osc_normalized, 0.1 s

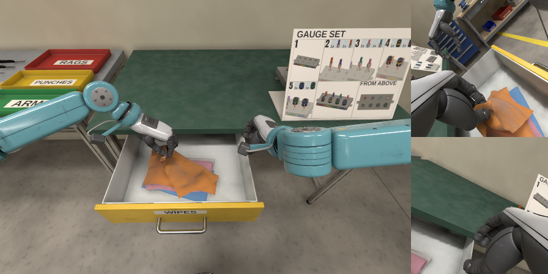R 483 -117 926, 23 25 -94, 96 -19 19, 35, tips 15 22 124, 21 72 125, 4 72 125. L 481 123 883, 0 -3 -100, -1 100 -3, 0, tips 18 -44 123, 23 -59 126, 5 -52 123. Base. Head 0 49. Camera 166 0 1310, 66 0 -75, 0 -100 0

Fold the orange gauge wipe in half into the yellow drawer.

[0.000, -0.013, 0.022, 0.068, -0.040, -0.057, 0.27, 0.000, 0.000, 0.000, 0.000, 0.000, 0.000, 0.000, 0.000, 0.000, 0.011, -0.034, 0.083, 0.005, 0.006, 0.023, 1.00, 0.000, 0.000, 0.000, 0.000, 0.000, 0.000, 0.000, 0.000, 0.000, 0.000, 0.000, 0.000, 0.000, 0.000]
